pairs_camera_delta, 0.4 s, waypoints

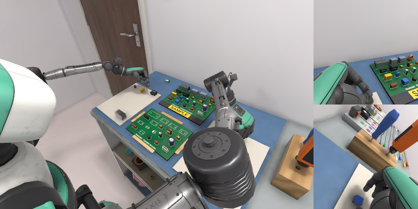R 302 106 591, 10 76 64, 72 39 -57, 21, tips 15 21 124, 15 71 125, 7 44 74, -10 40 66, -21 39 59. L -46 -106 839, 60 78 16, -69 61 -40, 0, tips 8 -46 121, 18 -45 123, 7 -45 63, -10 -43 56, -22 -42 51. Base. Camera 551, -10 -76 -64

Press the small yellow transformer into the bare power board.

R: position x=+0 y=+0 z=+0 grip=+1 thumb thumb_x=+0 thumb_y=+0 thumb_z=+0 index index_x=+0 index_y=+0 index_z=+0 middle middle_x=+0 middle_y=+0 middle_z=+0 ring ring_x=+0 ring_y=+0 ring_z=+0 little little_x=+1 little_y=+0 little_z=+0 | L: position x=+0 y=-1 z=-1 thumb thumb_x=+7 thumb_y=+2 thumb_z=+2 index index_x=-1 index_y=-4 index_z=+1 middle middle_x=+0 middle_y=+0 middle_z=+2 ring ring_x=+0 ring_y=+0 ring_z=+1 little little_x=+1 little_y=+0 little_z=+1 | base forward=+0 left=+0 turn_left=+0.0
